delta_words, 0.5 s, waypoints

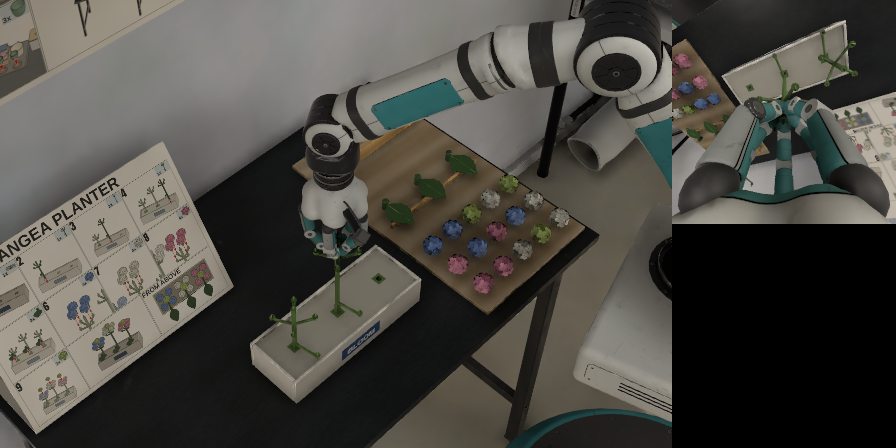R -2 1310 1079, 3 100 -3, -86 4 51, 2, tips 0 -10 147, 9 -3 146, 5 7 147, -5 7 147, -9 -3 147. Base. Camera 1545, 0 76 65, 100 0 0

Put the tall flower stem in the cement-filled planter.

R down 18 tipaway 0 close 2t500504498i495501498m497497497r504497497l504501498 B500500500
